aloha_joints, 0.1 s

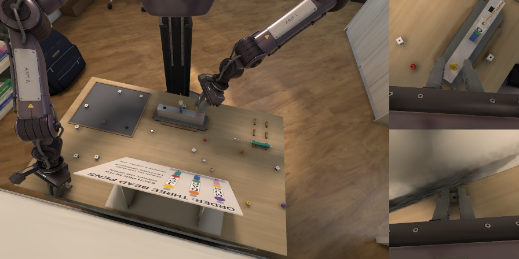R joints 69 42 -112 46 -33 -11 -43, 638 -490 77, 40 -29 -87, -58 -81 0, 13. L joints 87 48 -122 118 -31 -8 -110, 381 56 177, 8 -49 -87, -98 -17 0, 28. Torso joints 736. Base. Camera 835 -51 786, -49 11 -86, 12 99 5
[1.526, 0.832, -2.133, 2.062, -0.532, -0.141, -1.923, 0.26, 1.208, 0.734, -1.946, 0.810, -0.568, -0.189, -0.753, 0.12, 0.736, 0.000, 0.000, 0.000]

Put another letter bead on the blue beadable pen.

[1.547, 0.885, -2.138, 2.088, -0.545, -0.130, -1.933, 0.26, 1.258, 0.775, -1.972, 0.902, -0.590, -0.219, -0.724, 0.00, 0.737, 0.000, 0.000, 0.000]
